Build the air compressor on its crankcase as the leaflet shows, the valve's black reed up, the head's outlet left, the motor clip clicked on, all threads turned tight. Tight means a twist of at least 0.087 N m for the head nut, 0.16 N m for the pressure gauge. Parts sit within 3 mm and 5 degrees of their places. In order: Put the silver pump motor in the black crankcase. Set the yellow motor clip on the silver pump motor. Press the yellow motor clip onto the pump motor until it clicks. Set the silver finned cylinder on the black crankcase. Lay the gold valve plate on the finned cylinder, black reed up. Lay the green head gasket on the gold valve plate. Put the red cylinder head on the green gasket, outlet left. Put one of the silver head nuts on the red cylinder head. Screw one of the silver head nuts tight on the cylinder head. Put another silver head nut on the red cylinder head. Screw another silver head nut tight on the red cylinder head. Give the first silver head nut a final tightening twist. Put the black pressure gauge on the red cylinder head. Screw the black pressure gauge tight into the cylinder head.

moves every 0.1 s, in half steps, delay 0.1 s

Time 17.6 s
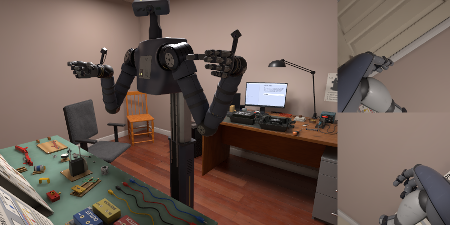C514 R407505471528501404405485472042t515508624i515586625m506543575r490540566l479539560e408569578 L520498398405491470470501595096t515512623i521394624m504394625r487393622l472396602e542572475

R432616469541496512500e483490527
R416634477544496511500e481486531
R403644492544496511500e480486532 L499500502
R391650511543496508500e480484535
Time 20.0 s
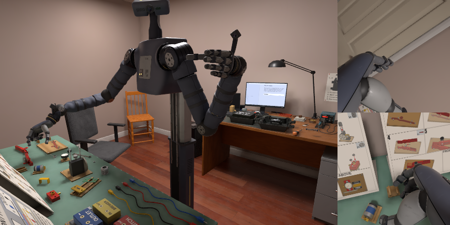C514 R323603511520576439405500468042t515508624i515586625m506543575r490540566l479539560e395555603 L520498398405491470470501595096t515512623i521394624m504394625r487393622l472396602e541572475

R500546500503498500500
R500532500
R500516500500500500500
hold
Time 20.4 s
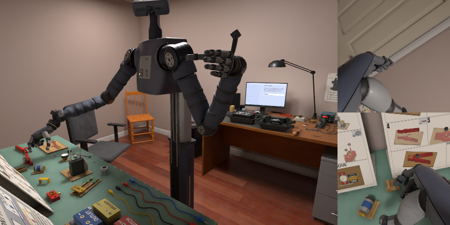C514 R323611511521577440406500467042t515508624i515586625m506543575r490540566l479539560e396557599 L520498398405491470470501595096t515512623i521394624m504394625r487393622l472396602e541572475

hold
hold
R503506492
R509512484500502500500
R516520474
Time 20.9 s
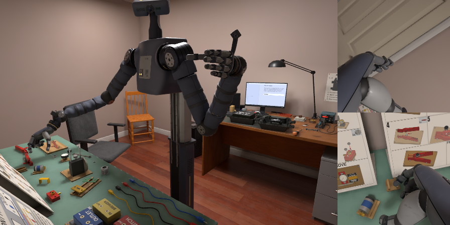C514 R323612511521577439405500468042t515508624i515586625m506543575r490540566l479539560e396557598 L520498398405491470470501595096t515512623i521394624m504394625r487393622l472396602e541572475

R522528466500504500500
R525532459500506500500
R523532457
R517530466
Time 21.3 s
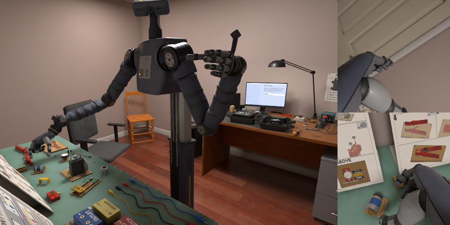C514 R328618504519577439405500470042t515508624i515586625m506543575r490540566l479539560e398561593 L520498398405491470470501595096t515512623i521394624m504394625r487393622l472396602e541572475

R513526475500502500500
R508524481
R506522485
R504520488
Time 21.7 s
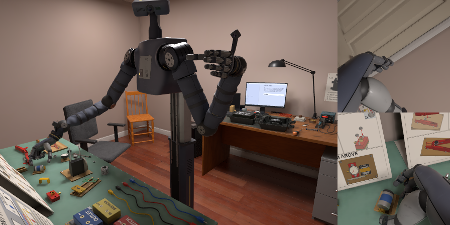C514 R331623498519577439404500471042t515508624i515586625m506543575r490540566l479539560e400563587 L520498398405491470470501595096t515512623i521394624m504394625r487393622l472396602e541572475

R504516491
R502510494
hold
R500500500
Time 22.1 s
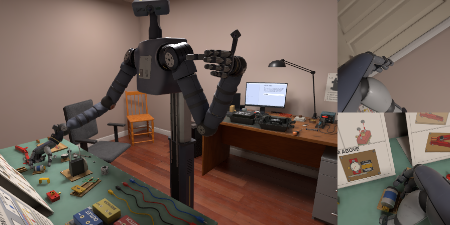C514 R332627496519577439404500471042t515508624i515586625m506543575r490540566l479539560e400563584 L520498398405491470470501595096t515512623i521394624m504394625r487393622l472396602e541572475

hold
Rt500504500i500495500
R500502497i500494500
R499506494t500504500i500494500
R499506494t500504500i500495500
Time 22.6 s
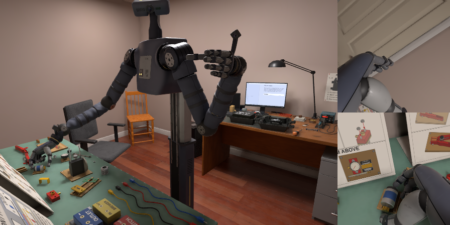C514 R331627495519577439404500472038t515510624i515582625m506543575r490540566l479539560e400563584 L520498398405491470470501595096t515512623i521394624m504394625r487393622l472396602e541572475

Ri500495500
Rt500503500i500495500
Rt500504500i500496500
Rt500504500i499500500
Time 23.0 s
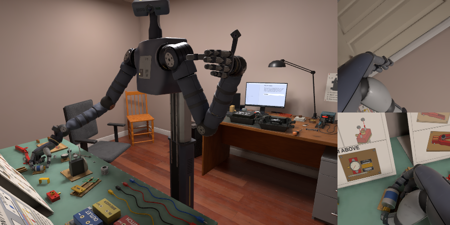C514 R331628495519577439404500471031t515514624i515576625m506543575r490540566l479539560e400563583 L520498398405491470470501595096t515512623i521394624m504394625r487393622l472396602e541572475

Rt500502500i500498500m500500499l500500499
Rt500506499i500493499m500500498r500500498l500500498
Rt500510499i501488498m500500497r500500497l501500497
Rm500500497r500500497
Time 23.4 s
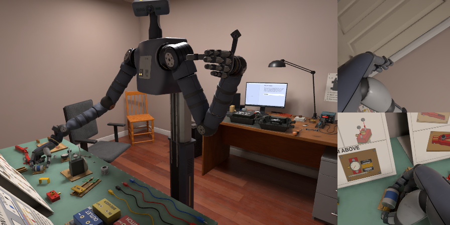C514 R331628495519577439404500471029t515515624i515576625m506543574r490540565l479539559e400563583 L520498398405491470470501595096t515512623i521394624m504394625r487393622l472396602e541572475

Rt501512498i502488498m500500497r500500497l501500497
Rm500500497r500500497
Ri501488498m500500497r500500497l500500498
Rm500500497r500500497l500500498
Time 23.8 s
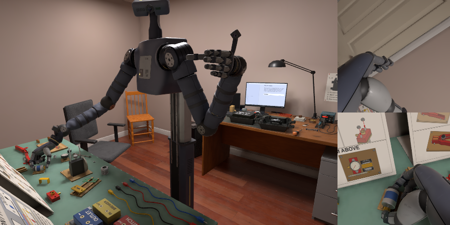C514 R331628495519577439404500471028t515516624i516575625m506544570r491540561l479539556e400563583 L520498398405491470470501595096t515512623i521394624m504394625r487393622l472396602e541572475

R500496500
R500488500m500500497r500501498l500501498
R500480500
R502472501m500500497r499501498l500501498
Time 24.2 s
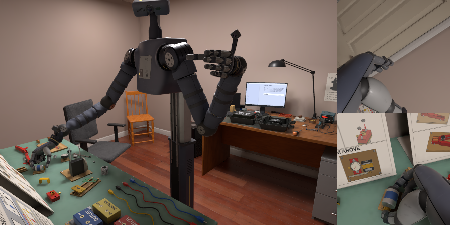C514 R331627495519577439404500472028t515516624i515575625m506544566r491540558l479540553e400563583 L520498398405491470470501595096t515512623i521394624m504394625r487393622l472396602e541572475

R509466501499496502500
R524466500499488502500
R544474500500482500500m500501499r500502499l500501499
R564478499500476500500
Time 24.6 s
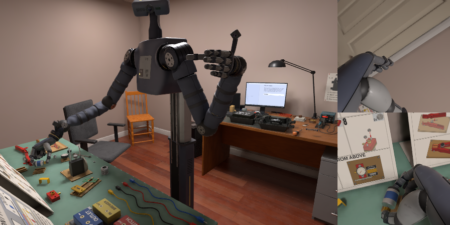C514 R334621495520577439405500468028t515516624i515575625m506544563r490541557l478541551e401563588 L520498398405491470470501595096t515512623i521394624m504394625r487393622l472396602e541572475

R582480499500472500500
R599482499500468500500
R607486498500466500500
R603494500500466497500
